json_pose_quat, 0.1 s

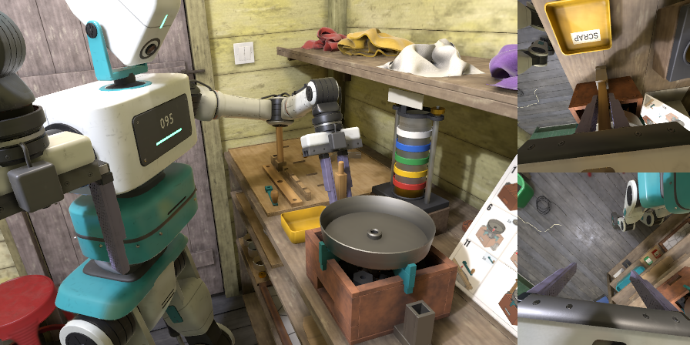R 240 -400 1137, 0 0 -100, 34 94 0, 128. L 480 139 987, 21 -34 -92, 84 54 -1, 25. Base. Camera 557 -632 1403, -30 87 -40, 95 30 -7
{"right": {"position": [0.240, -0.400, 1.137], "rotation": [0.001, -0.173, -0.985, -0.001], "gripper": 0.128}, "left": {"position": [0.480, 0.139, 0.987], "rotation": [0.179, 0.469, 0.859, -0.101], "gripper": 0.025}, "base": [0.000, 0.000, 0.000]}

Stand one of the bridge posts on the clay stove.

{"left": {"position": [0.479, 0.140, 0.987], "gripper": 0.034}}
